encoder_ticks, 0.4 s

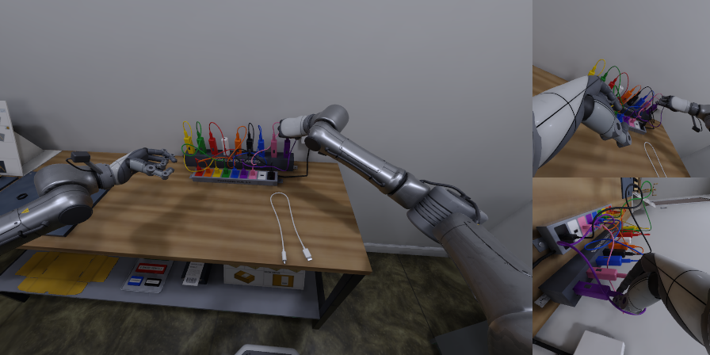R joints 59 33 -47 91 50 -46 -44, 816 -28 160, 78 2 -63, 0 100 3, 0, tips 17 40 134, 17 61 135, 7 49 68, -11 46 61. L joints -3 78 -6 131 68 -17 85, 554 307 200, 21 -91 -34, -97 -23 0, 15, tips 16 -29 122, 18 -73 123, 7 -47 81, -11 -44 71. Torso joints 649. Base. Head 4 42. Camera 135 8 554, 74 5 -67, 7 -100 0
2722,2420,1517,3080,2616,1524,1544,0,17,40,134,17,61,135,7,49,68,-11,46,61,2010,2933,1978,3538,2822,1852,3010,15,16,-29,122,18,-73,123,7,-47,81,-11,-44,71,649,0,0,2048,2096,2528

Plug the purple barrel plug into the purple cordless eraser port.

2723,2417,1514,3073,2620,1524,1542,0,21,72,119,24,30,120,7,48,68,-11,46,61,2012,2934,1977,3537,2823,1852,3011,15,16,-29,122,18,-73,123,7,-47,81,-11,-44,71,648,0,0,2048,2096,2528
